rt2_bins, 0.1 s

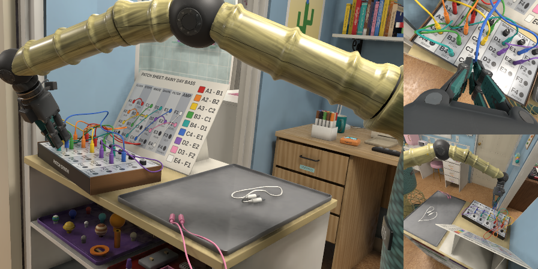R 982 -357 921, -17 -51 -85, -95 32 0, 6. Base. Camera 329 594 1217, 25 -94 -23, -96 -27 8

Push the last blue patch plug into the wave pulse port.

0 128 128 127 129 128 128 254 128 128 128
